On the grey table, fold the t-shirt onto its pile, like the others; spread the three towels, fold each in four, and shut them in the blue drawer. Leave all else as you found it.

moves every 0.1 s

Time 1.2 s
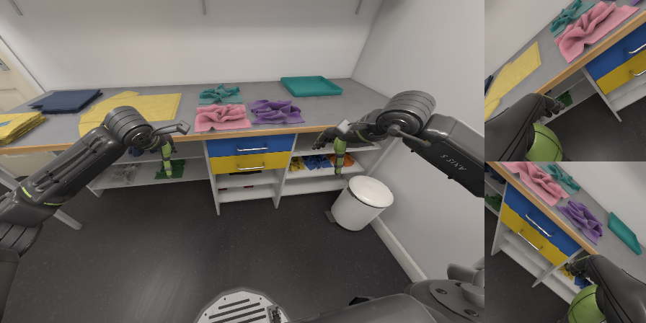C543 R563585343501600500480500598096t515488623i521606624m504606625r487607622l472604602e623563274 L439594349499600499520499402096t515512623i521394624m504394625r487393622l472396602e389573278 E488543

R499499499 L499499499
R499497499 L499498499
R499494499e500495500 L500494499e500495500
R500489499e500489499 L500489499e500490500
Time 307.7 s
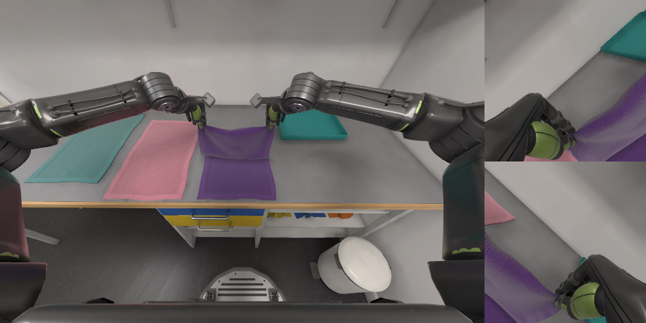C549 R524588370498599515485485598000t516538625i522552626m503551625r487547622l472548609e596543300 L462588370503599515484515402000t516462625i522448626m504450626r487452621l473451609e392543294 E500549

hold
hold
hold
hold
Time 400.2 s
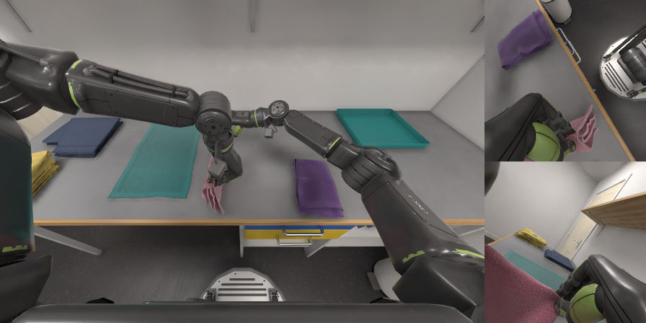C549 R478599365443582500419443514000t516534624i521549625m504549627r487547622l472549610e573577307 L478599316443582500419443486002t513469624i521452625m503452626r487453622l472451610e416520302 E500549

hold
hold
hold
hold
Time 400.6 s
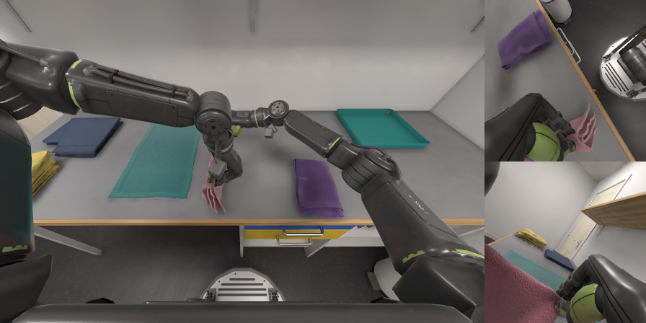C549 R478599365443582500419443514000t516534624i521549625m504549627r487547622l472549610e573577307 L478599316443582500419443486002t513469624i521452625m503452626r487453622l472451610e416520302 E500549

hold
hold
hold
hold
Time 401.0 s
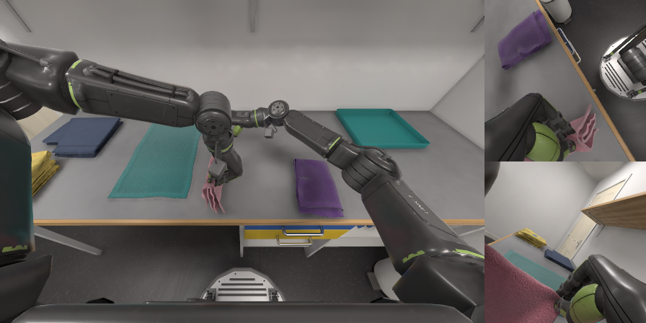C549 R478599365443582500419443514000t516534624i521549625m504549627r487547622l472549610e573577307 L478599316443582500419443486002t513469624i521452625m503452626r487453622l472451610e416520302 E500549

hold
hold
hold
hold
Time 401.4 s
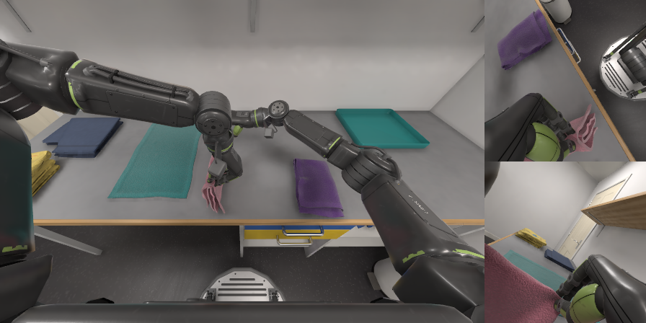C549 R478599365443582500419443514000t516534624i521549625m504549627r487547622l472549610e573577307 L478599316443582500419443486002t513469624i521452625m503452626r487453622l472451610e416520302 E500549

hold
hold
hold
hold
hold
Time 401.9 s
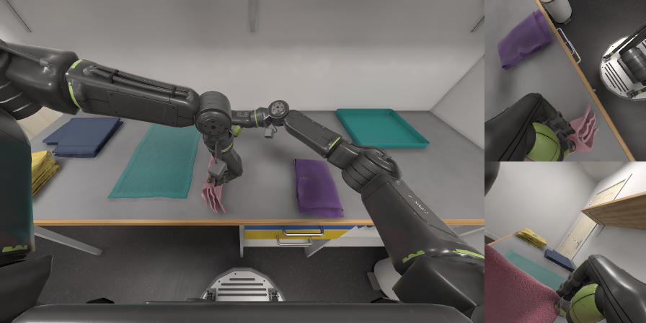C549 R478599365443582500419443514000t516534624i521549625m504549627r487547622l472549610e573577307 L478599316443582500419443486002t513469624i521452625m503452626r487453622l472451610e416520302 E500549

R505505499 L505505499e507501503
R510511499 L510511499e513502506
R515512499 L515512499
R519510499 L518511499
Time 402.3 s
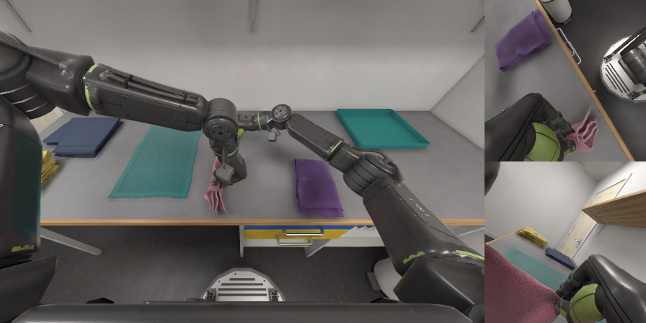C549 R482603365443582500419443514000t516534624i521549625m504549627r487547622l472549610e575579306 L482603316443582500419443486002t513469624i521452625m503452626r487453622l472451610e421521304 E500549

R522509499 L522509499
R525507499 L525507499
R526506499 L526506499
R526506499e513502494 L526506499
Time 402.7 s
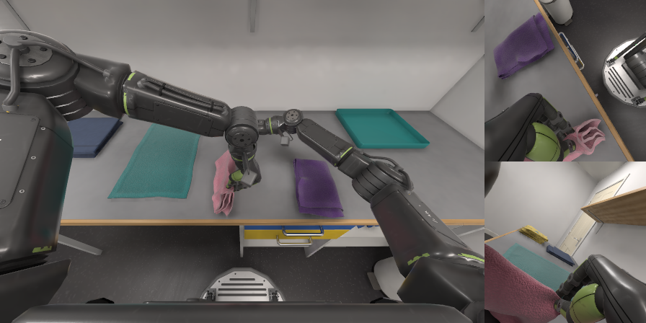C549 R493606365443582500419443514000t516534624i521549625m504549627r487547622l472549610e581582302 L493607316442582500419443486002t513469624i521452625m503452626r487453622l472451610e431524308 E500549

R523507499e511501495 L523507499
R521507499e509502495 L521508498
R518507499e507503495 L518507499
R514506499e505503496 L514506499
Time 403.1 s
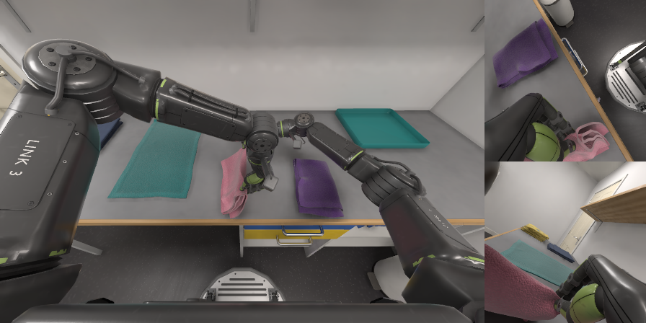C549 R502610365443582500419443514000t516534624i521549625m504549627r487547622l472549610e586583300 L502610316442582500419443486002t513469624i521452625m503452626r487453622l472451610e440527310 E500549

R508503499 L508503499
hold
hold
L498499499
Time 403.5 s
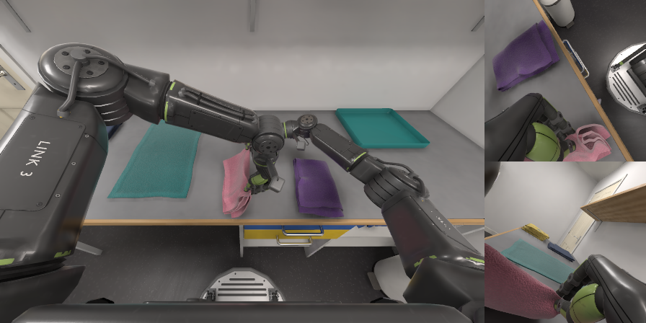C549 R504611365443582500419443514000t516534624i521549625m504549627r487547622l472549610e587583299 L505611316443582500419443486002t513469624i521452625m503452626r487453622l472451610e443527310 E500549

hold
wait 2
R498499499 L498499499
hold
hold
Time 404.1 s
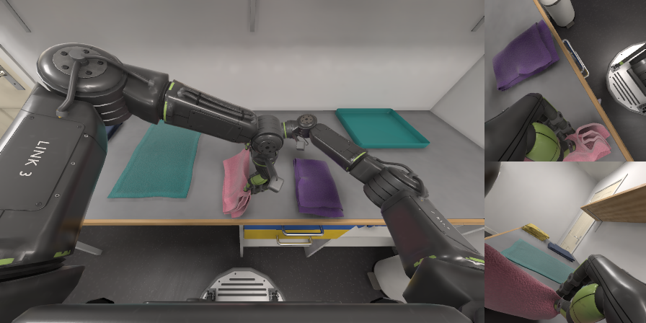C549 R504611365443582500419443514000t516534624i521549625m504549627r487547622l472549610e587583299 L504611316443582500419443486002t513469624i521452625m503452626r487453622l472451610e442527310 E500549

hold
hold
R505503499 L506503499
R512508499500500499500 L512508499500500499500e512506502
R516511499500500498500 L515512499500500498500e514507502
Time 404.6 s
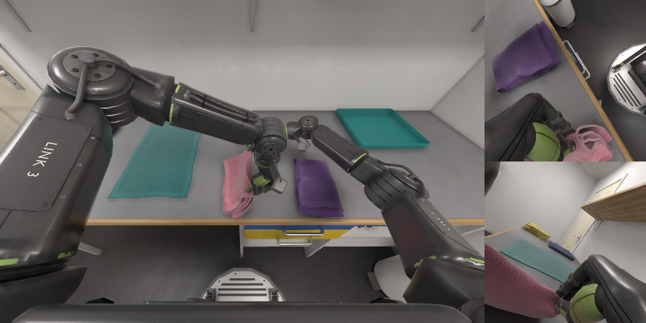C549 R507613365443582500418444514000t516534624i521549625m504549627r487547622l472549610e587584298 L507613316443582500418444486002t513469624i521452625m503452626r487453622l472451610e445529311 E500549

R517512500501500498500 L516513499500500498500e514510502
R516513499501500497500 L516513498500500498500e511518504
R515514499500500497500 L515514499501500497500e508524505
R515514499500500496500 L514514499501500496500e505527505
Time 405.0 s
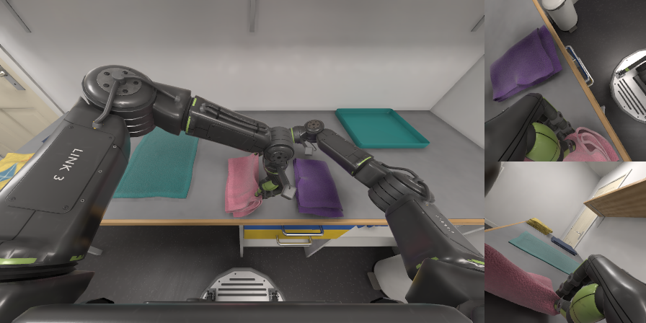C549 R514619365446584500416447514000t516534624i521549625m504549627r487547622l472549610e589585297 L514619316446584500416447486002t513468624i521452625m503452626r487453622l472451610e450536312 E500549

R514514499500500495500 L513514499500500496500e501530505
R512512499500500495500 L512513499500500495500e500530504
R511512499500500496500 L511513500500500495500e499526502
R509512499500500496500 L509512499500500496500e498526502
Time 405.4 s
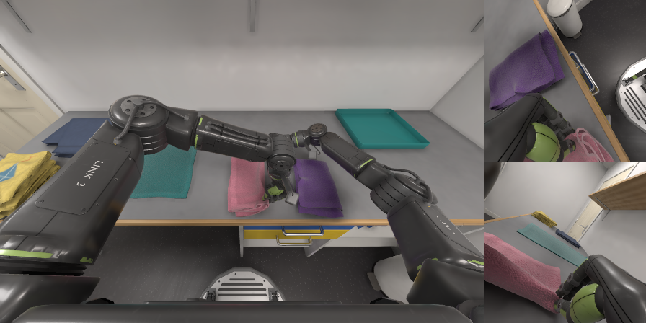C549 R521626365452588500413452514000t516533624i521549625m504549626r487547622l472549610e590585296 L521626316452588500413453486002t513468624i521452625m503452626r487453622l472451610e450548313 E500549

R508510499500500495500e498500501 L508509499500500496500e498525501
R505508499500500496500e499498501 L505508500501500496500e498517500
R503507499500500497500 L503508499501500497500
R502502500 Lt508456476
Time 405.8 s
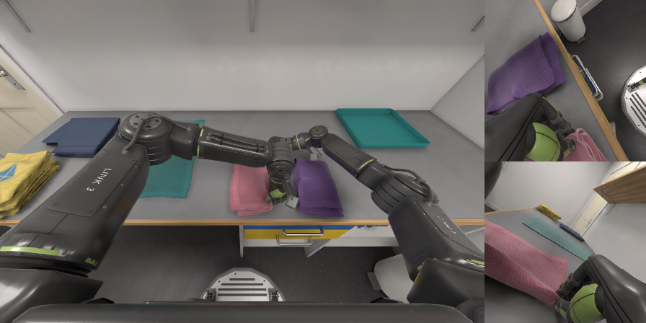C549 R524630365457590500411457514000t516533624i521548625m504549626r487547622l472549610e591584296 L524630316457590500411458486002t513468624i521452625m503452626r487453622l472451610e449556314 E500549

R500500499500500499500
hold
hold
L499500499
hold
